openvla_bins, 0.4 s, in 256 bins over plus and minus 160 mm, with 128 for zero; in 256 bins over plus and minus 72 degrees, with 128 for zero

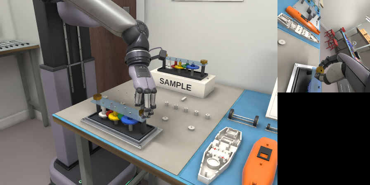R 14 47 549, -9 92 37, 27 39 -88, 17, tips 14 23 105, 20 53 105, 6 54 105, -9 36 47. Base. Camera 342, 0 -92 -40

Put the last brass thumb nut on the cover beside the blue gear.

127 128 127 128 203 161 6 128 128 128 128 128 128 128 128 128 128 128 128 128 128 128
